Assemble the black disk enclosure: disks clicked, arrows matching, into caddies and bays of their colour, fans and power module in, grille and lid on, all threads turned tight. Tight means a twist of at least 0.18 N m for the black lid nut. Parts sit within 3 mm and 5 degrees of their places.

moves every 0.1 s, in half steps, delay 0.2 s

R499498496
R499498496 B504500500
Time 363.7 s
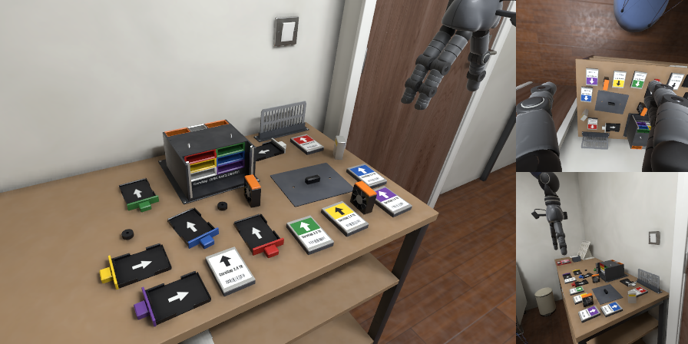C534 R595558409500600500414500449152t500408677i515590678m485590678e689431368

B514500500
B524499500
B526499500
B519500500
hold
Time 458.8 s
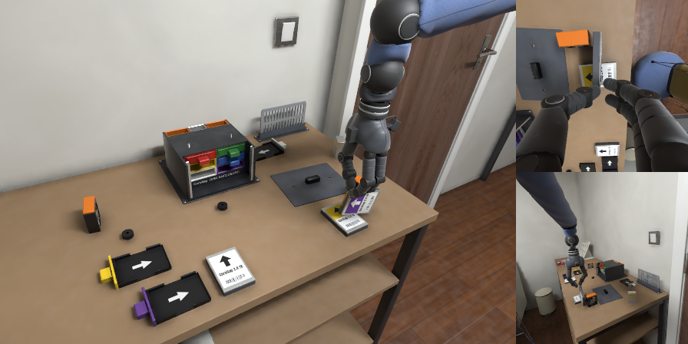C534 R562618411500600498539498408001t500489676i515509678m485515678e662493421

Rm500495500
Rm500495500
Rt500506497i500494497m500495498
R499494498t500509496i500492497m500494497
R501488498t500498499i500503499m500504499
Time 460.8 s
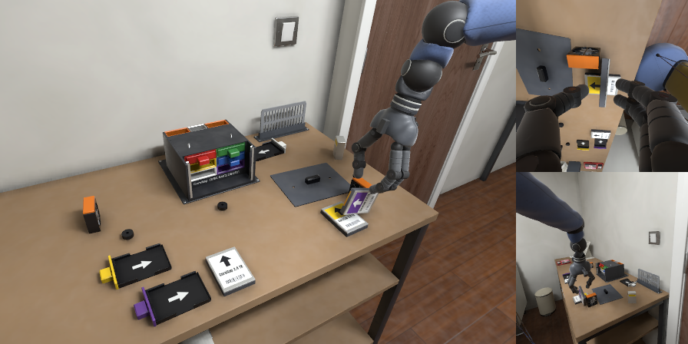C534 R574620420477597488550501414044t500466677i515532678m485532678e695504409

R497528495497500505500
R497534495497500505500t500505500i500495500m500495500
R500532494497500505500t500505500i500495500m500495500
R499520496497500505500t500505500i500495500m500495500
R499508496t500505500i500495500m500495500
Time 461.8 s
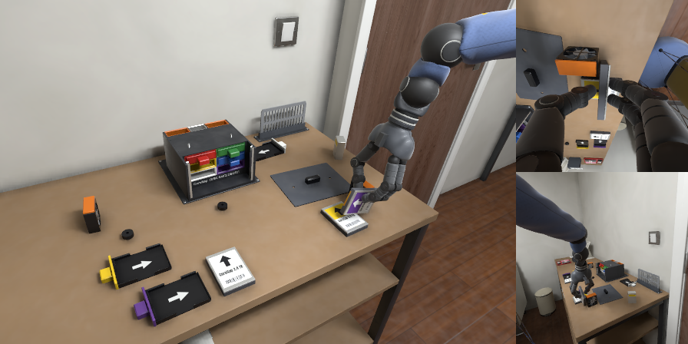C534 R573629419472595484551500414015t500481676i515518678m485518678e696510409

Rt500499500i500499500m500499500
Rt500512495i500491496m500491496
Rt500525487i500481491m500481491
Rt500534480i500474487m500473487
Rt500532481
Ri500474488
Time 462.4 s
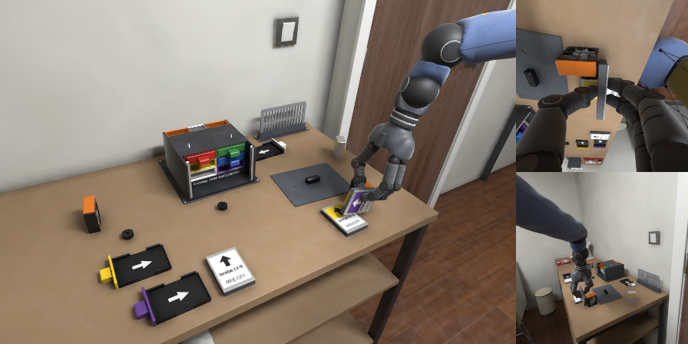C534 R573629419472595484551500414009t500485675i515516677m485516678e696510409

Rt500531483
hold
hold
R499480496
R498462493
R485452486e496480499
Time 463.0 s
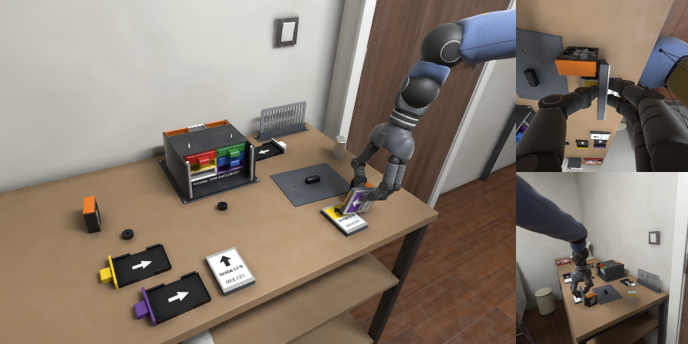C534 R573627419472595484551500414008t500485675i515516677m485516678e697509409

R469454477
R445460465499496498500
R429470456497490497500
R423480461496470493500e397468545
R429488471493452488500e373472551
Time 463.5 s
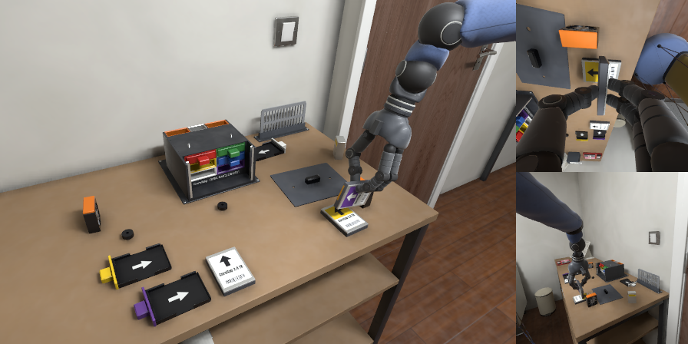C534 R561617411475595481555498417008t500485675i515516677m485516678e688504413

R441496482492442483500
R454504488493438481500
R461506492495438480500
R462504494497438481500
R462504494501440480500
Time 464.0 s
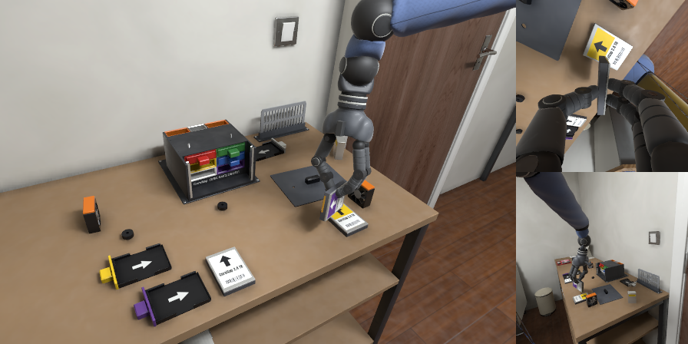C534 R548618408504595469588482457008t500485675i515516677m485516678e651495424

R465506493503440480500e333462499
R465506491504440478500
R463506490508438479500
R461506490510436480500
R461508490511434480500
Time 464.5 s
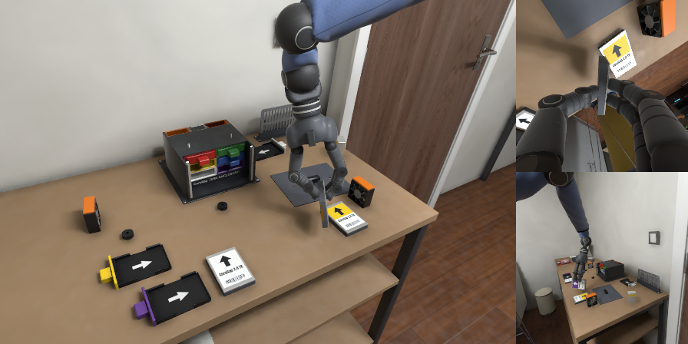C534 R539621407535592482594466509008t500485675i515516677m485516678e608486423

R460508487513432481500e345478452
R462510486517432482500e351478444
R462508486521430483500
R462510486523430485500i500473487m500473486
R464510486523430490500
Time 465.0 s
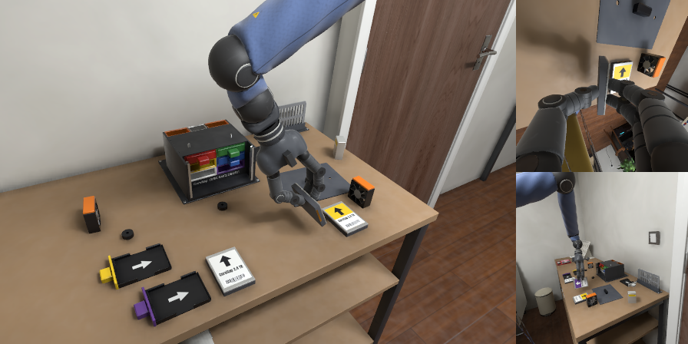C534 R531623405549585517570449551008t500485675i515516677m485516678e569480410

R464510486523430492500
R466508487524432494500
R466510487525432498500
R468510487527432501500e427504447
R472516488524438502500e425504441
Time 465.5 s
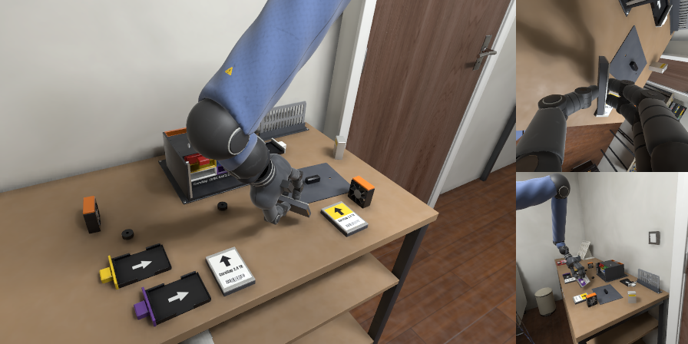C534 R521626404531574560526433569008t500485675i515516677m485516677e545478396

R476524489519448505500e433514447
R486532492511466505500
R495532495505484503500
R501526498
R501516498t500530484m500473487
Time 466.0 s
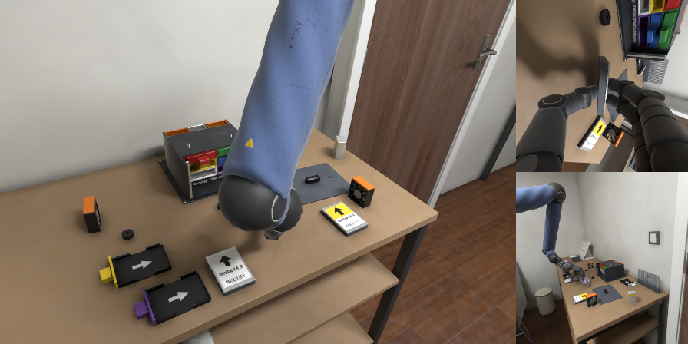C534 R515633403503564576501424564008t500485675i515516677m485516677e531483385

R501508496
R501504496
hold
R502502499499500502500
hold
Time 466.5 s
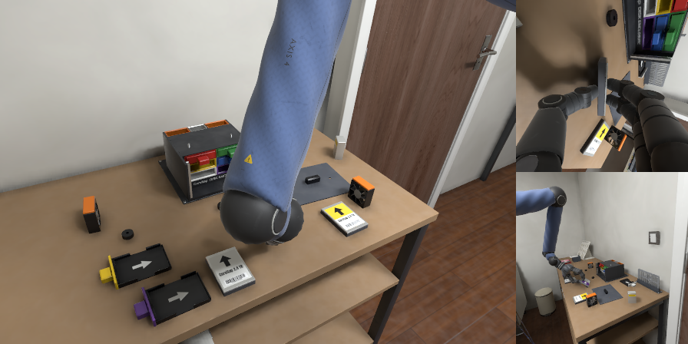C534 R515635403502564577501423564008t500484675i515515677m485516677e529485385

Rt500528485i500477489m500476489
R500498500t500513494i500489496m500489496
R498496499t500499500i500501500m500500501
R499496498t500498500i500502500m500502500
Rt500498500i500503500m500503500
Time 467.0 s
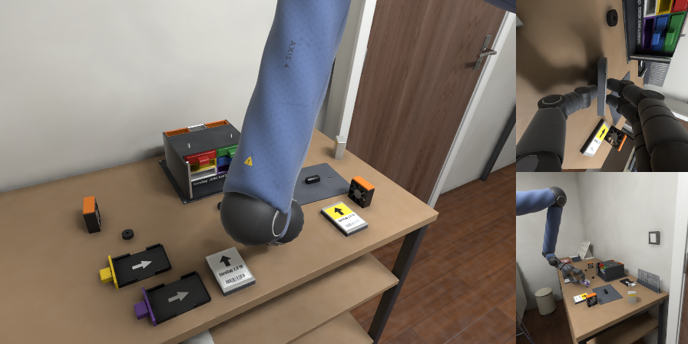C534 R515635403502564577501423564012t500482676i515516677m485516677e529486384

Rt500498500i500504500m500504500
Rt500491500i500510501m500510501
R500496494t500486500i500512501m500511501
R499498487t500486500m500509501
R499498481t500490500m500505500
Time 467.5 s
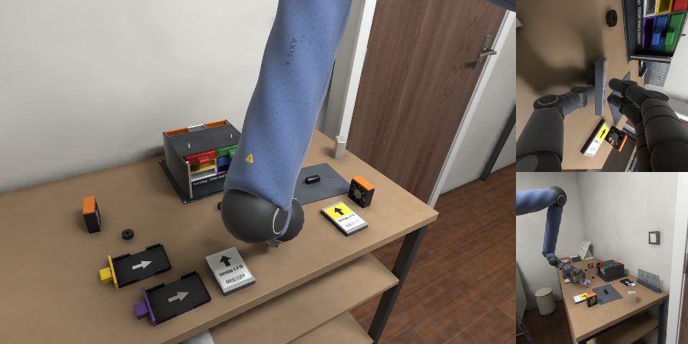C534 R515635402502564577502423564035t500469677i515527678m485527678e529485385

R498498475
R499496473i500501500
R499498473t500504500m500501500
R498498477t500505500
R499498481t500505500
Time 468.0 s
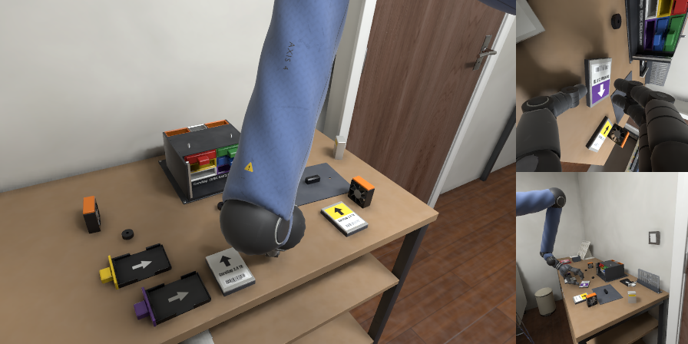C534 R514635397502564577502423564045t500463677i515530678m485530678e526486382

R499498487
hold
hold
R501482498t500499500i500502500m500502500
R500466500496500499500t500490500i500511500m500510500e523460508
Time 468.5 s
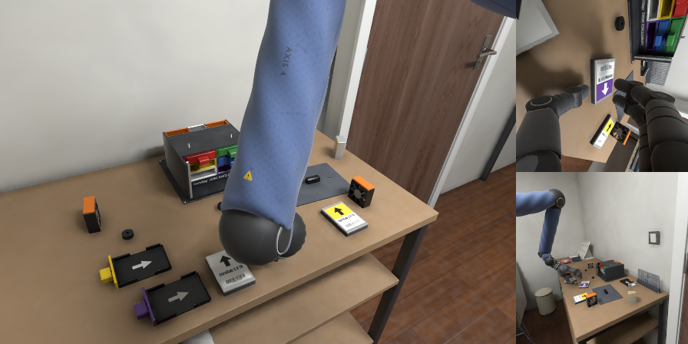C534 R514635394502564577502423564040t500468676i515530678m485530678e524487380

R500462506485500500500t500482500i500519500m500518500e557428528
R501468513473498501500t500476500i500524500m500524500e602422560
R501478519467498501500e634436588
R502488523463498500500e646458595
R500496523463498500500
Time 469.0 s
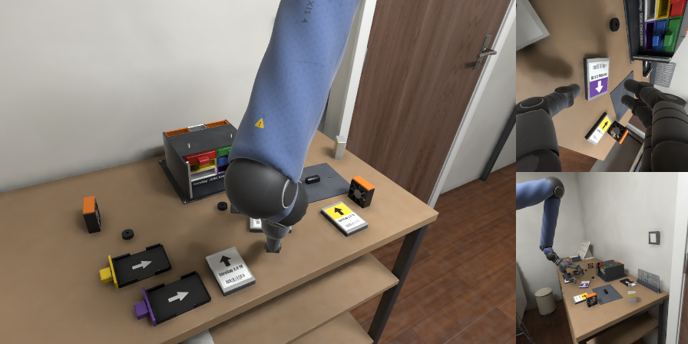C534 R514628397501575566501434575086t500445677i515553679m485553678e541472390

R499498520462498502500
R499500520462498502500
R500500525456498501500
R499500529450498501500
R499500533448496501500
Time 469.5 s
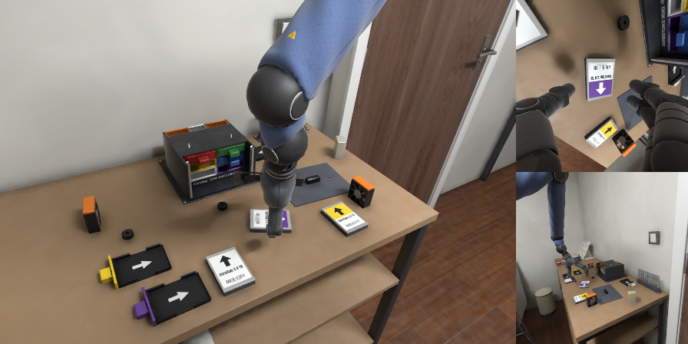C534 R515629403501595532500468595093t500442677i515556679m485557678e576468409

R501500529456496503500e611546548
R499500520467498501500e578544535
R501500511479500501500
hold
hold
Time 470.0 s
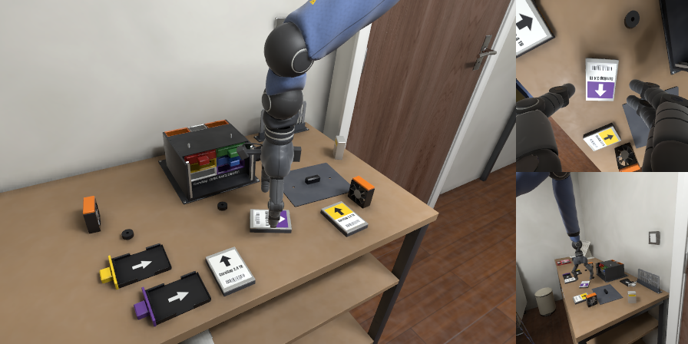C534 R515630408500600502499498600093t500442677i515557678m485557678e600476419

hold
hold
hold
R501500498
hold
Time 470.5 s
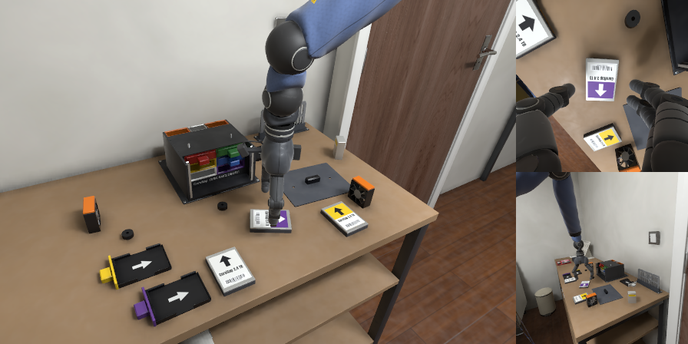C534 R515630408500600502499498600093t500442677i515557678m485557678e601476419

hold
hold
R499508496t500505500i500496500m500495500
R497520495
R497538497t500505500i500496500m500495500
R496548499500498500500t500505500i500496500m500495500
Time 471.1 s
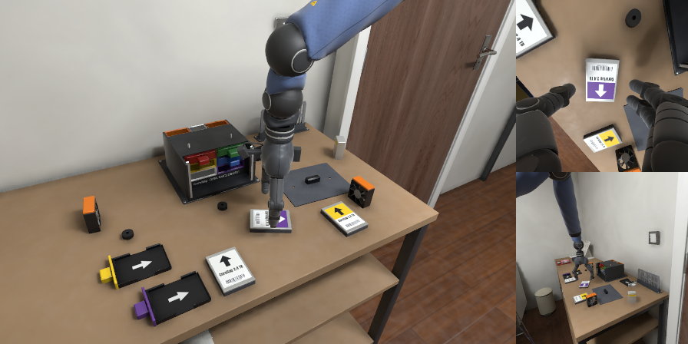C534 R515634408500600502499498600085t500446677i515554678m485553678e600478419

R499544498t500505500i500495500m500495500
R501530496t500505500m500495500
R501512496t500505500i500495500m500495500
Rt500505500i500495500m500495500
Rt500505500i500495500m500495500
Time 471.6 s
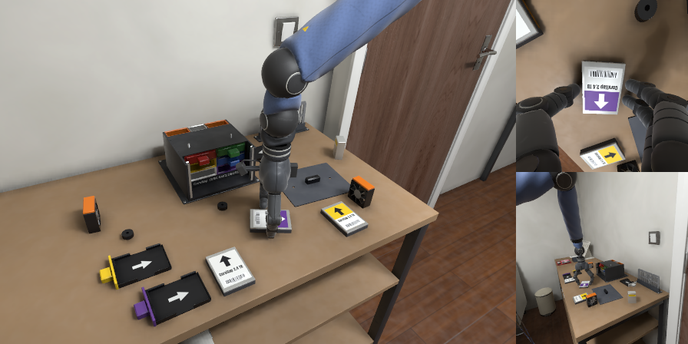C534 R515642408500600502498498600073t500452677i515548678m485547678e597485421

Rt500505500i500495500m500495500
Rt500499500i500495500m500501500
Rt500513497i500490498m500490498
Rt500528493i500480496m500479496
Rt500539488i500472493m500470493
Ri500472493
Rt500538487i500470492m500470492
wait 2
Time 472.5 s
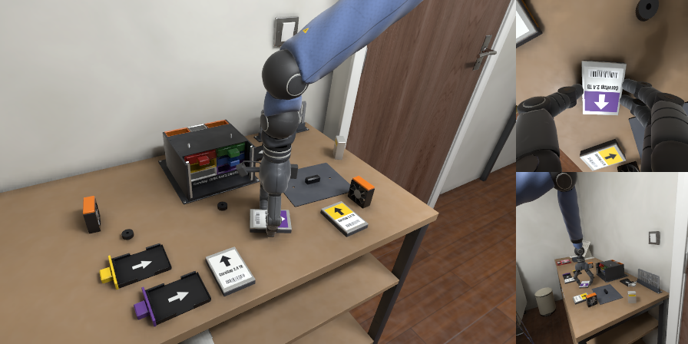C534 R515642408500600502498498600063t500458676i515543678m485543678e597485421

hold
R499494498
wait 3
R499480496
R494462492
R480454476500494500500
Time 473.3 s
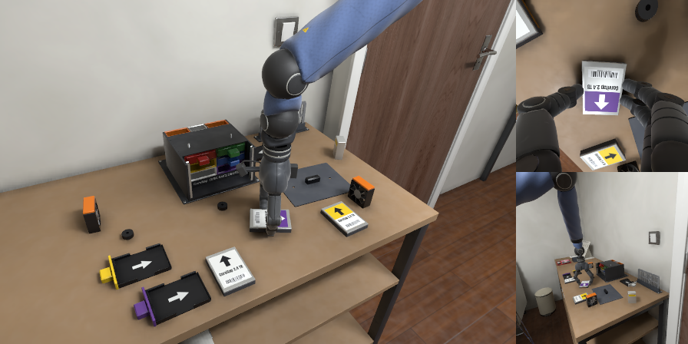C534 R514640408500600502498498600063t500458676i515543678m485543678e597484421

R465458453501488498500e465474484
R445462434501484498500e440474478
R431468417500480500500e425480472
R427476410500478500500
R427482410500476500500
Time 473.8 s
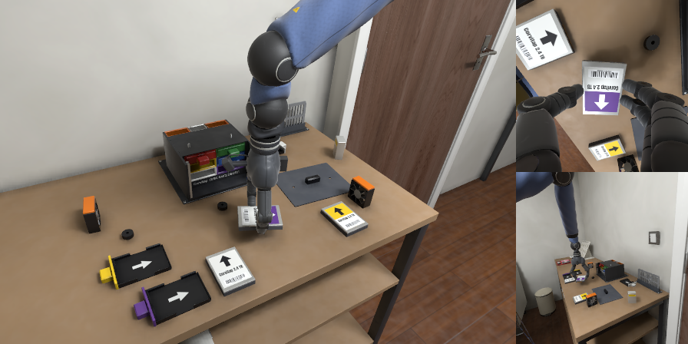C534 R502631393500600502485498599063t500458676i515543678m485543678e586477416

R427488410500476500500
R425496410500476500500
R425502410500478500500e408508459
R425506410499478502500e410512457
R427510410499478502500
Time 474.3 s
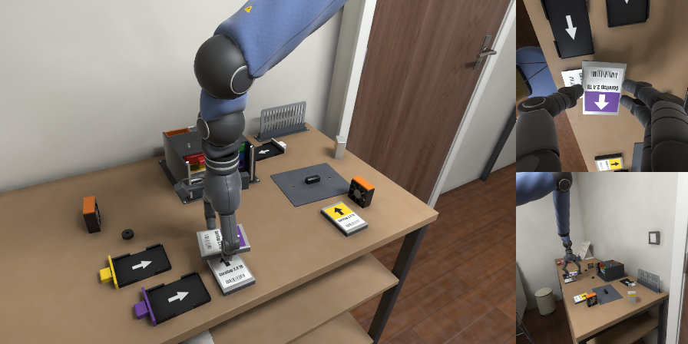C534 R484630372500600503466498594063t500458676i515543678m485543678e563476406

R433510416499480502500
R449508437500484500500
R468504458500488500500
R483500479
R496498493
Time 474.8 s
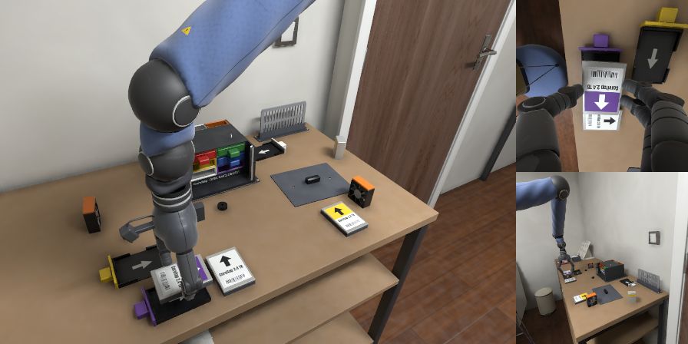C534 R468633353499600502451498587063t500458676i515543678m485543678e545479396

hold
hold
hold
hold
R499498498
hold
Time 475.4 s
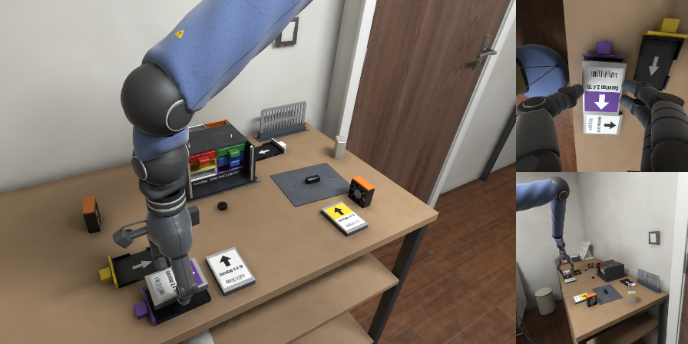C534 R468633353499600502451498587063t500458676i515543678m485543678e544480395

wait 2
R501508496
R501520496
R501530498
R501532498
R501528498
R501524498
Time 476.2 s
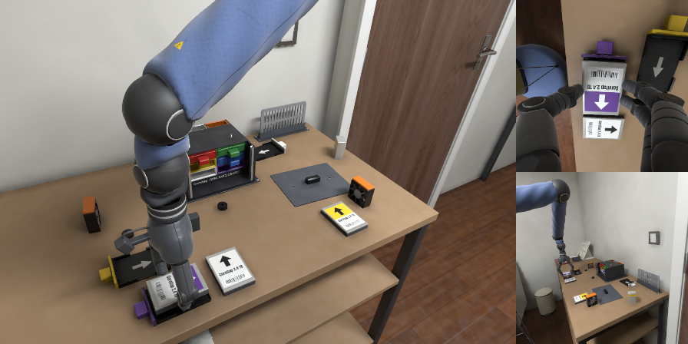C534 R468639353499600502451498587063t500458676i515543678m485543678e542484396

R501520498
R501522498
R501528498
R501534498500500500500
hold
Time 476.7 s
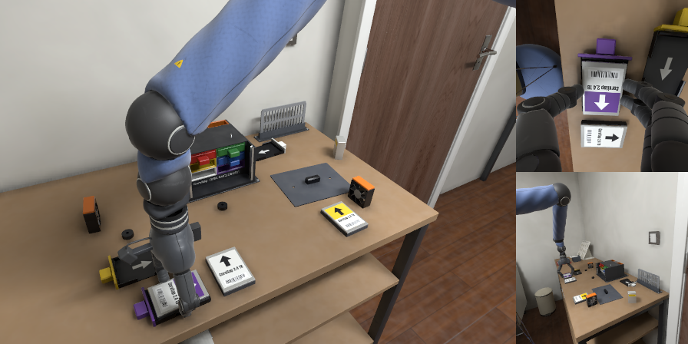C534 R469642353498600502451497587063t500458675i515543678m485543677e541487396

R501532498
hold
hold
R501512498t500519496i500485498m500484498
R499496496497500497500t500501500i500500501m500500501
R499492496t500499500i500501500m500501500
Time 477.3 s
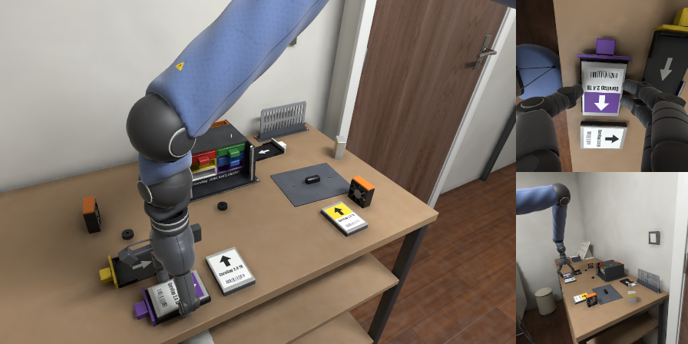C534 R468642353498600503451497587064t500457675i515543677m485543676e541487396

R497492495t500498500i500503500m500503500
R490494489t500498500i500503500m500503500
R479496484t500492500i500508500m500508500
R465498476t500490501m500508501
R457502474t500493501m500505501
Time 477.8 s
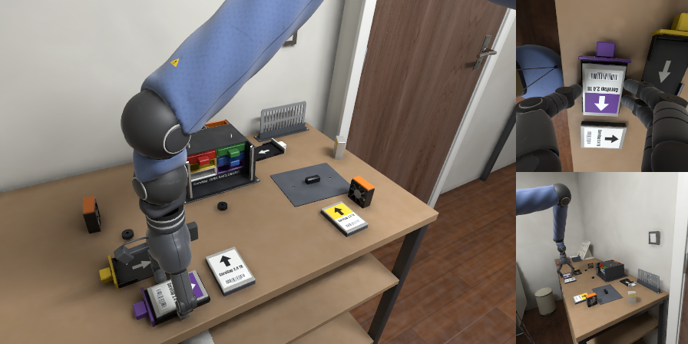C534 R465641351499600501451498587077t500450675i515550678m485550677e540487395

R464506480m500502501
R481508487
R493504494
R499502496
Rt500500501
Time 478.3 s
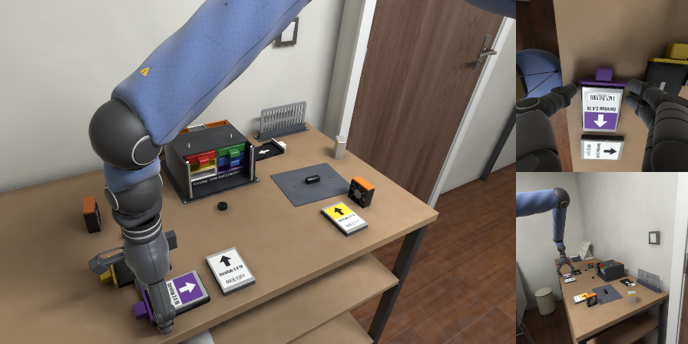C534 R459643348499600501451499587086t500445676i515553678m485553678e534489391

hold
Rt500505501i500495501m500496500
Rt500512500i500487501m500488500
Rm500488500
Rt500512500i500502500m500489500
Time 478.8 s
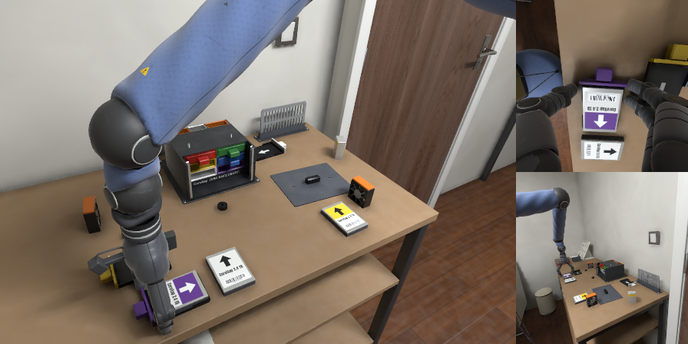C534 R459643348500600501450499587075t500450677i515547678m485547678e534489391

Rt500506499i500495499m500497499
Rt500521496i500483497m500487498
Rt500534491i500471494m500476495
Rt500538489i500470493m500472494
Rt500539489i500468493m500470494
hold
Ri500467493m500470493
hold
R501498498
R501484498
R501466498e505474495
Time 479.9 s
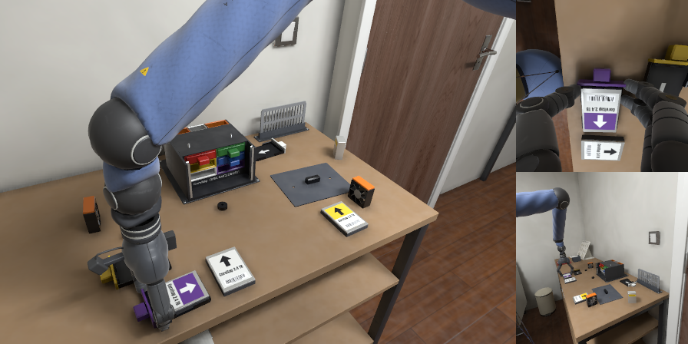C534 R459642348500600501451499587069t500454676i515545678m485544678e534489391

R501448498502502501500
R502438501502506501500i500468492m500474494
R510446511500524500500
R517462521501544498500
R523480531501562498500
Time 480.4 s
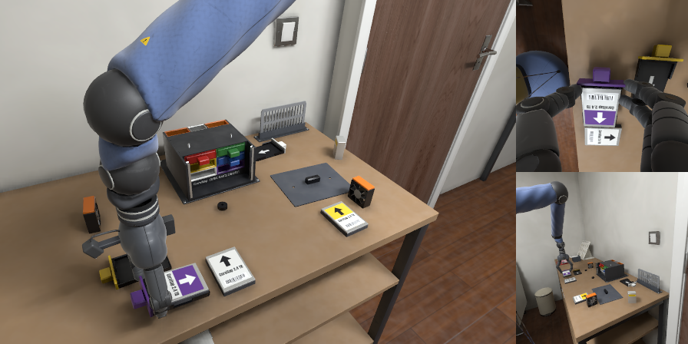C534 R460631349499600502457498590066t500455676i515545678m485541677e538481391

R526490536501572498500
R526496536499574498500
R526496536499576498500
R528498536501576496500
R527496538501576496500e533524530
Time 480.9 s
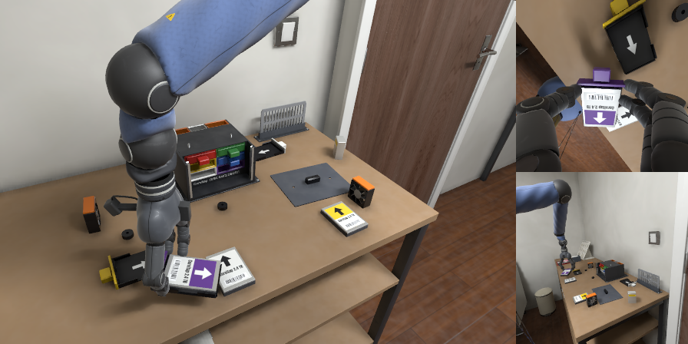C534 R466629358501600501519499598066t500455676i515545678m485541677e549486401

R528498536501576498500e537526531
R526498536499576498500e541528532
R527498538499576498500e543530532
R525496538499574498500e547530533
R528498536499574498500e548530531
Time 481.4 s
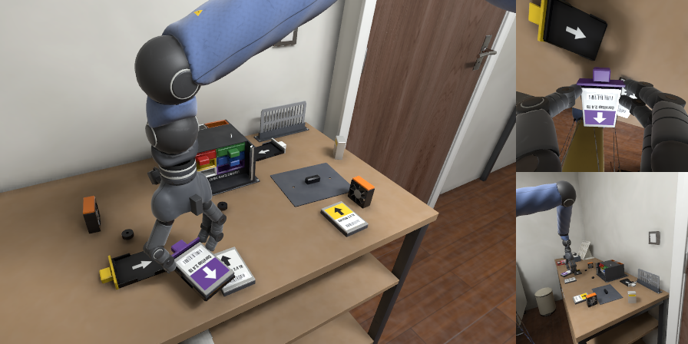C534 R474629368503600499578499563066t500455676i515545678m485541677e560492409

R528498536498576499500e550530530
R528496536498576499500
R528496536499576498500
R526496536498576499500
R526496536498574499500
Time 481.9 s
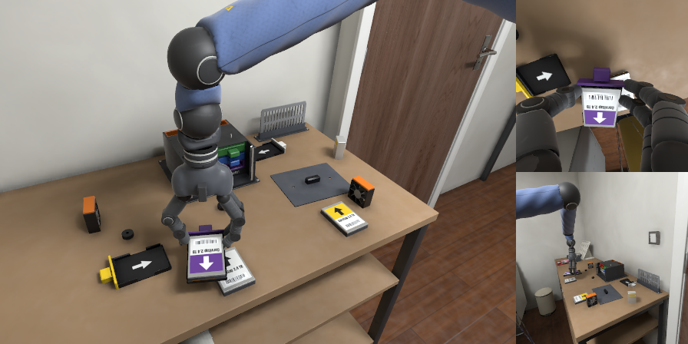C534 R482629380501600496600498491066t500455676i515545678m485541677e573500417

R529498537498574499500e554526523
R528496536498576499500e554522521
R528496534498576499500e553522518
R528498534499576502500
R528496536499576502500
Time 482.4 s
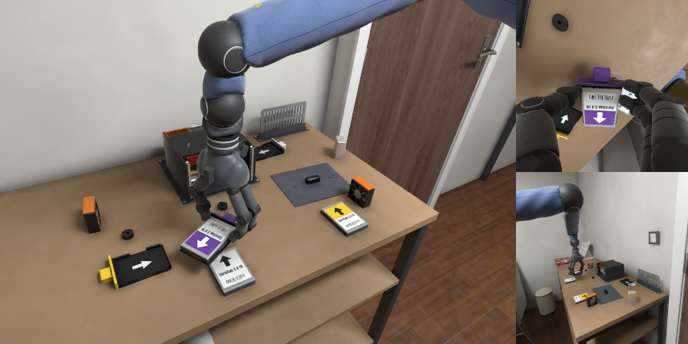C534 R489629390498600494571498430066t500455676i515545678m485541677e588506423

R528496536499574502500
R528496536499574502500
R526496534498576501500e547520510
R526496536499576502500e540496506
R526496536499576502500e532478502
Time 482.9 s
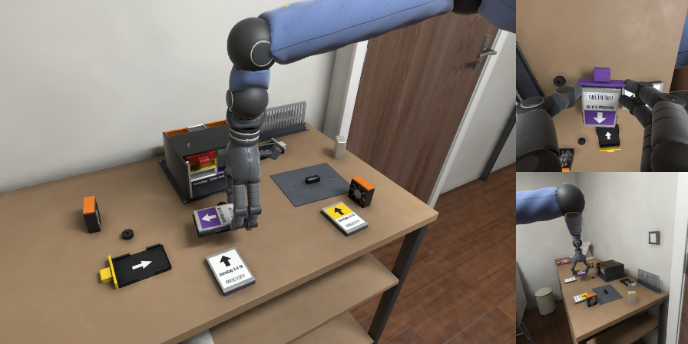C534 R496629400493600497509498400066t500455676i515545678m485541677e602512427

R528496534499576502500e532490502
R528494534499576502500e536510505
R528498534502576501500e533520507
R526498534502574501500e528514503
R524500533501572502500e524518502
